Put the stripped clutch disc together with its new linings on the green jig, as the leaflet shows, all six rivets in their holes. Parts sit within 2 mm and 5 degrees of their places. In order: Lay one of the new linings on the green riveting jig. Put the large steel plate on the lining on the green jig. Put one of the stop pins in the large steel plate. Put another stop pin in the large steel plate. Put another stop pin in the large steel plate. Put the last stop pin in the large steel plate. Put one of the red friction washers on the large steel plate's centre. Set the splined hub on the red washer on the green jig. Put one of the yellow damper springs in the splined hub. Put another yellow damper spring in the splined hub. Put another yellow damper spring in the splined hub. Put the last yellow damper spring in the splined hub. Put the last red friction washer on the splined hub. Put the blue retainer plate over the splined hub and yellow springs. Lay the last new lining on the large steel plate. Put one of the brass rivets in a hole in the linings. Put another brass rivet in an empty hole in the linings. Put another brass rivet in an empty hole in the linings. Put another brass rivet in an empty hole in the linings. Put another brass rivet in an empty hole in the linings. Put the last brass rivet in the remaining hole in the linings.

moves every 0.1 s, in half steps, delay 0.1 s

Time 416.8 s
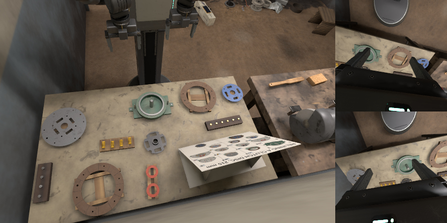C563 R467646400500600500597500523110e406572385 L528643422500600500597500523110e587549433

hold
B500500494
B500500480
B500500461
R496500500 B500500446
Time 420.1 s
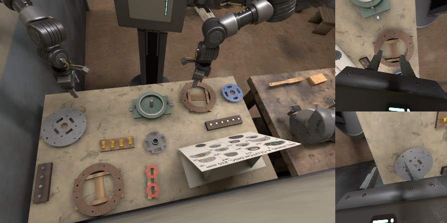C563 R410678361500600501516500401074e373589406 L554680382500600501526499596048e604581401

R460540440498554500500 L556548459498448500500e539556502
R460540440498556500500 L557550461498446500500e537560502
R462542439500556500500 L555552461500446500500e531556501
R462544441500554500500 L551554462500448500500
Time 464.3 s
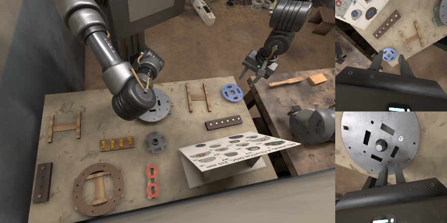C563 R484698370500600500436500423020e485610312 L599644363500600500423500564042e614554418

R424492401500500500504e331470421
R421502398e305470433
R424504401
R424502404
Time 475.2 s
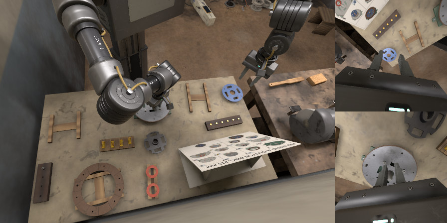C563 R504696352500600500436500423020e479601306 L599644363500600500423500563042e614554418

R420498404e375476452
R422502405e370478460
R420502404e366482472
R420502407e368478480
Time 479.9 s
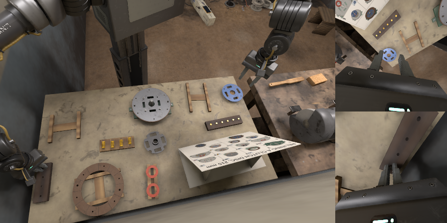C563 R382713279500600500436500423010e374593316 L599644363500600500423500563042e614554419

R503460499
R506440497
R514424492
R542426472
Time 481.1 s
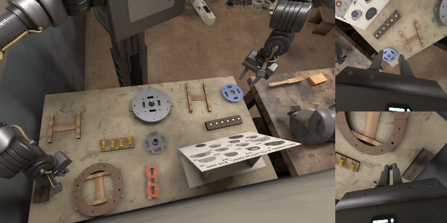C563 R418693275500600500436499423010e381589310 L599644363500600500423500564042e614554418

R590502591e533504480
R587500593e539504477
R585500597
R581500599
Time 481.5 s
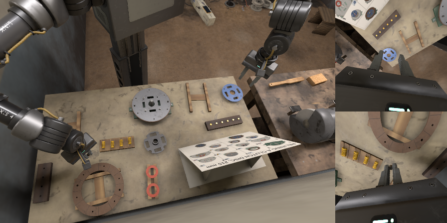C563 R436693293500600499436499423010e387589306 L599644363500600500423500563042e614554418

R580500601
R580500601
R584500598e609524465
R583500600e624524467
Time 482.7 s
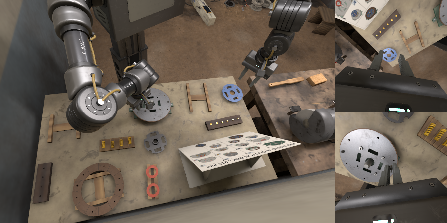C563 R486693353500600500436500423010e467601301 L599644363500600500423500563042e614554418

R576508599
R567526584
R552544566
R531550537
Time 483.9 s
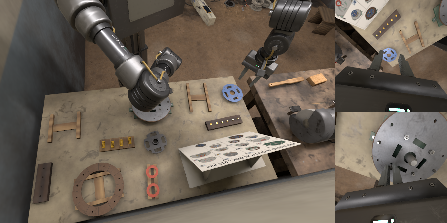C563 R506704378500600500436500423010e497611322 L599644363500600500423500564042e614554418

R500508500
R500510500
R500510500
R500508500
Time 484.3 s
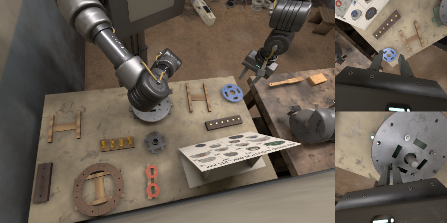C563 R506706378500600500436500423010e496613323 L599644363500600500423500563042e614554418

R500508500
R498510499
R498508499
hold
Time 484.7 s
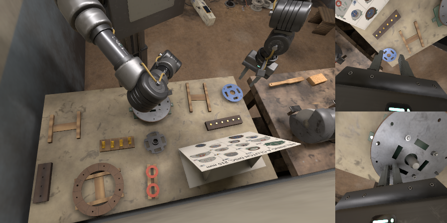C563 R506707378500600500436500423010e496614323 L599644363500600500423500563042e614554418

hold
hold
R500500500500500500510
hold
hold
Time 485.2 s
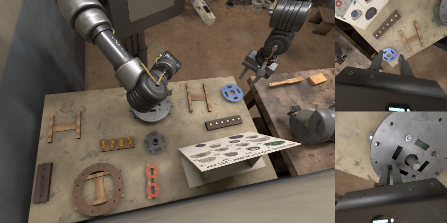C563 R506708378500600500436500423010e495615323 L599644363500600500423500563042e614554418

hold
R500486500
R499462497
R499442478500502500512e505442480
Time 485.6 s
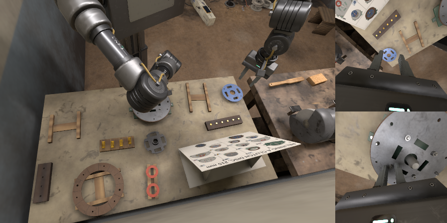C563 R506706377500600500436500423020e495614323 L599644363500600500423500563042e614554418

R499436446500504500500
R497450410500510500518
R495474386500518500500
R494496373502524501522
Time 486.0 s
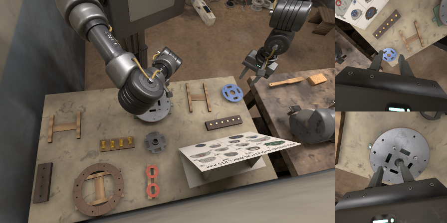C563 R506695365500600500433500426050e491602314 L599644363500600500423500563042e614554418

R494504369502526501500
R496504370500526500500
R497502371498528499500
R497502371498528499500e428476472
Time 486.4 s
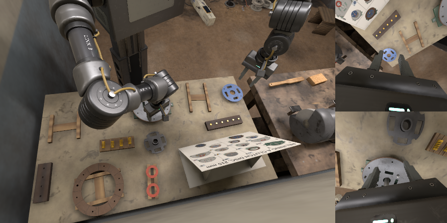C563 R504696338500600500420500439068e470597301 L599644363500600500423500564042e614554418

R497504368500528500500
R497504368500526500500
R496504370500526500500
R497506371498526499500
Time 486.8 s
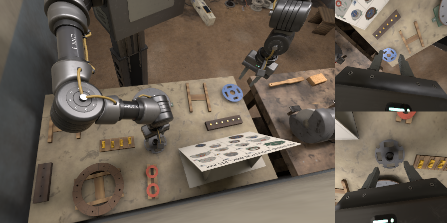C563 R504696312500600501410500456068e457593296 L599644363500600500423500563042e614554419

R496512372498526499500
R496522381498524499500
R497532396498520499500
R498540420497514501500
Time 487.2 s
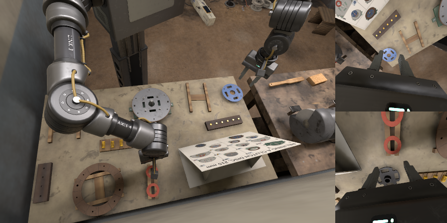C563 R503700287500600501404501472068e453594296 L599644363500600500423500563042e614554419

R501544452
R502536480500502500500
hold
R500504500
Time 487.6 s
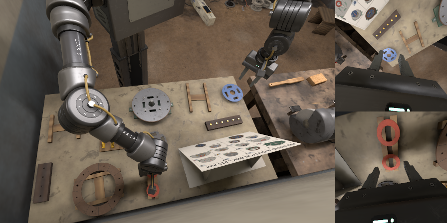C563 R503707277500600501403500477068e458600298 L599644363500600500423500564042e614554418

R499500502
hold
hold
hold
R501514503
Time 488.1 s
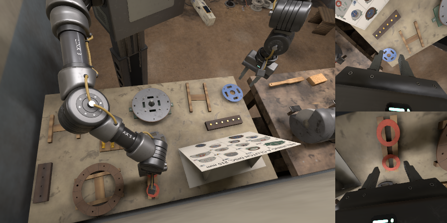C563 R503707277500600500403500477068e458601298 L599644363500600500423500564042e614554418

R500526504
R499532506
R500528500
R500522500
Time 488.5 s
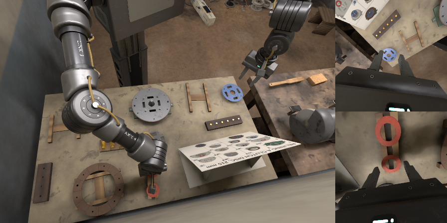C563 R503711278500600500403500477068e459604299 L599644363500600500423500563042e614554418

R500514500
hold
hold
R500500500
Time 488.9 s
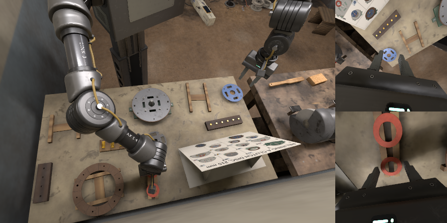C563 R503715278500600500403500477068e460606300 L599644363500600500423500564042e614554418

R500500500500500500460
R500500500500500500460
R500500500500500500460
R500500500500500500460
R499500502500500500490
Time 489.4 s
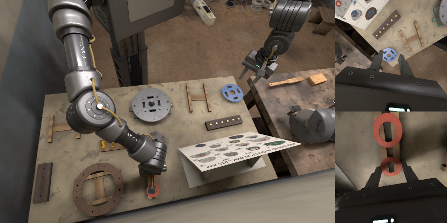C563 R503715278500600500403500477057e460606300 L599644363500600500423500563042e614554418

R499500502500500500490
R500500500500500500490
hold
hold
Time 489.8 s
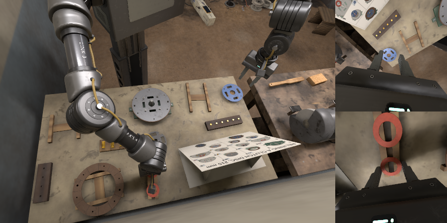C563 R503715278500600500403500477057e460606300 L599644363500600500423500563042e614554418

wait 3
R499488502
R499472502
R500450500e489458487
R500432507
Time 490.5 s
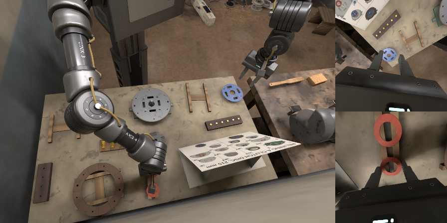C563 R503713278500600500403500477057e459605299 L599644363500600500423500563042e614554418

R497422536
R496426570
R494446601
R493468619
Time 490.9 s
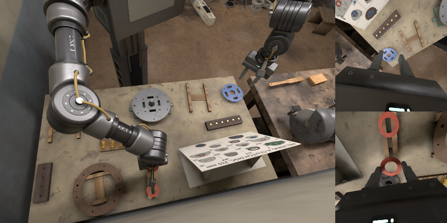C563 R503698285500600500403500477057e453594295 L599644363500600500423500563042e614554418

R492486628
R495494630e512506503
R494500631e533510508
R494500631
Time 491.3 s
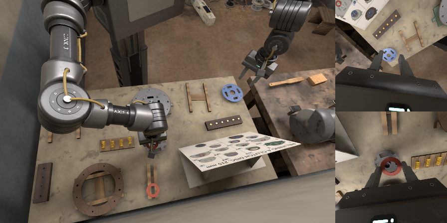C563 R501694309501600500403500477057e451593295 L599644363500600500423500563042e614554418

R491500629
R491498629
R493498630
R495498627499500502500
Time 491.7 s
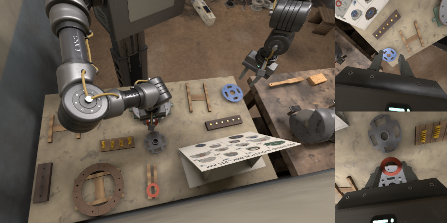C563 R500693336500600500403501477057e461597298 L599644363500600500423500563042e614554418

R494502620e604522548
R495504604e606504553
R496510577e582502546
R497516549e550512534
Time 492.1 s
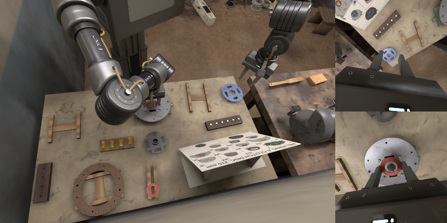C563 R498694359500600500403500477057e481601307 L599644363500600500423500563042e614554418

R497516524
R498512508
R500508500
R500506500
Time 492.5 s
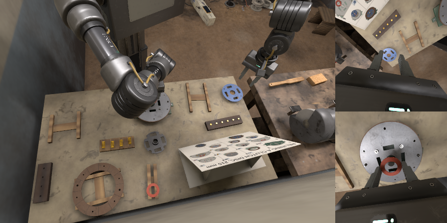C563 R498697366500600500403500477057e488603312 L599644363500600500423500564042e614554418

R500504500
hold
hold
hold
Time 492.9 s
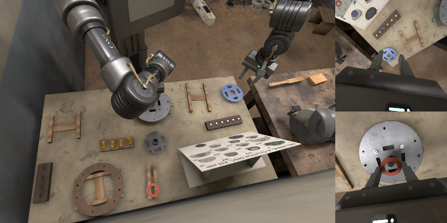C563 R498698366500600500403500477057e487604312 L599644363500600500423500564042e614554418

R500518500
R500536500
R500544500
R500538500
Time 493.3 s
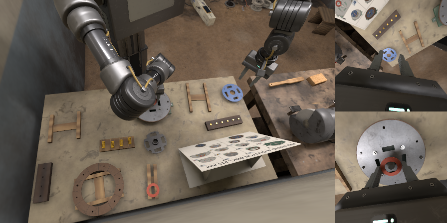C563 R498702366499600500403499477057e486607312 L599644363500600500423500563042e614554418

R500528500
R498518499
R500512500
R500510500
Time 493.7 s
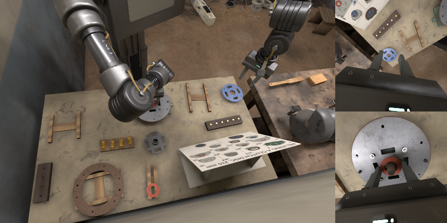C563 R498708366500600500403500477057e484612313 L599644363500600500423500563042e614554418

hold
hold
hold
R499500502500500500510
R499500502500500500508
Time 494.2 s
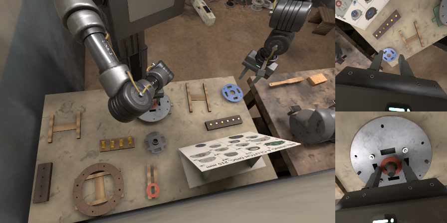C563 R498709366500600500403500477057e483613313 L599644363500600500423500563042e614554418

hold
hold
hold
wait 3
R501476498
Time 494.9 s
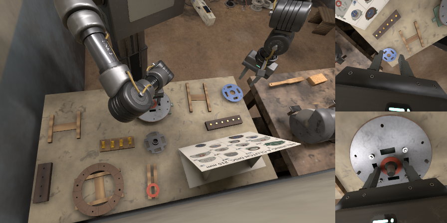C563 R498709366500600500403500477065e484613313 L599644363500600500423500564042e614554418

R501454494500500500495
R505438473
R506440446500502500487e472430460
R511458414e443436450
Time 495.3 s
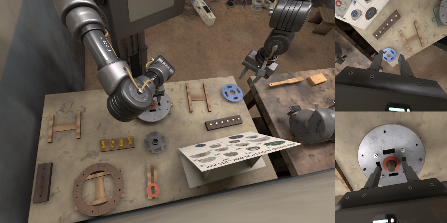C563 R499699363500600500403500477053e484607311 L599644363500600500423500564042e614554418

R512482393500504500495e423456450
R514500383502504501500e419470457
R516506382500506500500
R518514383
